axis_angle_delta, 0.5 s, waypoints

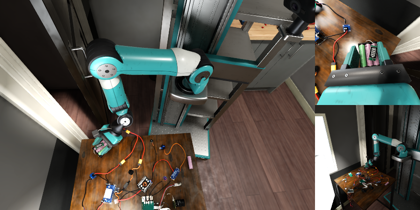R 523 -460 723, 61 -52 -60, -57 -81 13, 49. Camera 710 -221 1462, -53 -1 -85, -14 99 7

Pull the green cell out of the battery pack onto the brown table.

position: 0.0 -0.1 -1.2; rotation: 0.99 0.10 -0.11 0.9; gripper: 3.7
